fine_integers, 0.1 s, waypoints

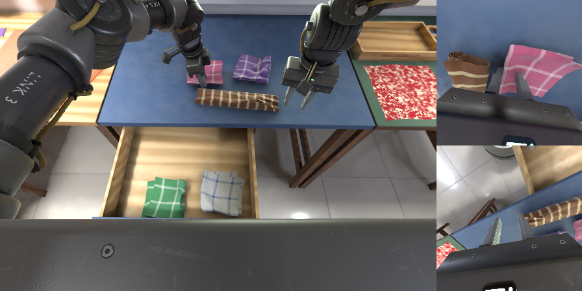R 484 -207 908, 0 0 -100, 25 97 0, 35. L 678 52 795, 5 -19 -98, 100 0 5, 29. Base. Head 0 62. Camera 114 0 1359, 47 0 -88, 0 -100 0
48430,-20737,90754,3993,31160,34,3499,67842,5173,79522,20984,20994,-1557,2852,0,0,0,-15,10811

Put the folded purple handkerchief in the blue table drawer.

48457,-20728,90728,4169,31108,48,3499,68283,5140,79407,20893,21011,-1499,1966,-79,0,-5,-42,10815
